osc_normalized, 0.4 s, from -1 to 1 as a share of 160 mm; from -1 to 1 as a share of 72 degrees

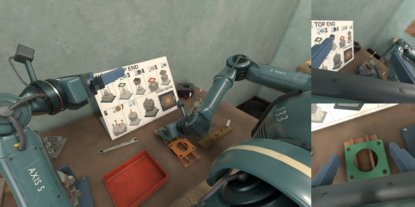R 436 92 52, 73 -2 -69, -3 -100 0, 94. L 445 318 369, 48 -88 -7, -84 -48 26, 110. Base. Camera 70 389 525, 69 -43 -58, -54 -84 -2

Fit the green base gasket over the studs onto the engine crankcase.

[0.004, -0.001, -0.149, 0.000, 0.000, 0.000, -0.71, 0.000, 0.000, 0.000, 0.000, 0.000, 0.000, -1.00, 0.000, 0.000, 0.000]
